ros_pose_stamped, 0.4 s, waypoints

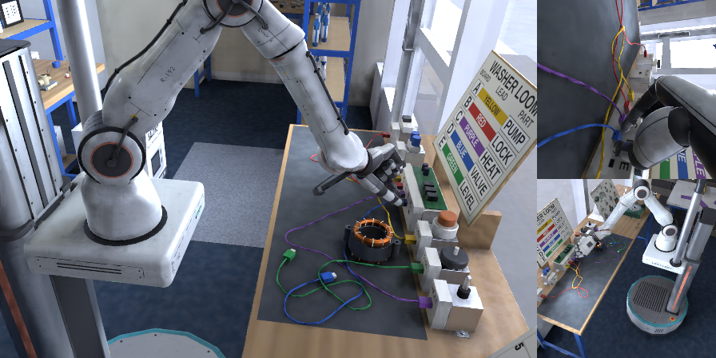R 674 307 910, 73 2 -69, 0 100 3, 10, tips 21 44 177, 22 86 178, 10 64 88, -14 61 79, -32 59 72. Base. Camera 436 -713 1555, -9 85 -52, 99 12 3
pose: {position: {x: 0.6743, y: 0.3072, z: 0.9098}, orientation: {x: 0.008, y: 0.919, z: 0.015, w: 0.395}}
gripper: {position: 0.0096}
thumb: {thumb_x: 0.0210, thumb_y: 0.0443, thumb_z: 0.1766}
index: {index_x: 0.0220, index_y: 0.0859, index_z: 0.1782}
middle: {middle_x: 0.0097, middle_y: 0.0645, middle_z: 0.0884}
ring: {ring_x: -0.0138, ring_y: 0.0614, ring_z: 0.0789}
little: {little_x: -0.0320, little_y: 0.0593, little_z: 0.0717}
base: {forward: 0.0000, left: 0.0000, turn_left: 0.000}

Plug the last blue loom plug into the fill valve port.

pose: {position: {x: 0.6306, y: 0.2813, z: 0.9506}, orientation: {x: -0.031, y: 0.918, z: 0.031, w: 0.394}}
gripper: {position: 0.0199}
thumb: {thumb_x: 0.0210, thumb_y: 0.0358, thumb_z: 0.1766}
index: {index_x: 0.0209, index_y: 0.0973, index_z: 0.1782}
middle: {middle_x: 0.0088, middle_y: 0.0624, middle_z: 0.1000}
ring: {ring_x: -0.0142, ring_y: 0.0587, ring_z: 0.0866}
little: {little_x: -0.0304, little_y: 0.0563, little_z: 0.0790}
base: {forward: 0.0002, left: 0.0000, turn_left: 0.000}
